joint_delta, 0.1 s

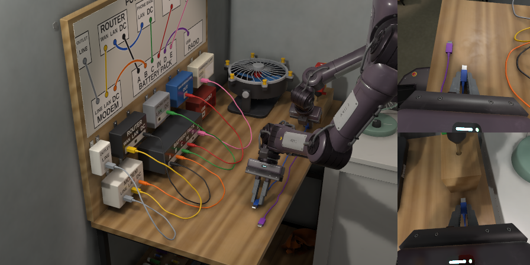R joints -11 45 -21 85 -37 -76 162, 303 -471 18, -10 -56 -82, -99 17 0, 14. L joints 23 1 -67 60 -6 -96 146, 395 50 18, 10 57 -82, 98 -18 0, 14. Torso joints 909. Base. Camera 165 1448 1085, 25 -83 -50, -96 -28 -1

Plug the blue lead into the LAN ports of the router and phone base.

R458492557551502472460486 L497517502555493467491486 B500500500
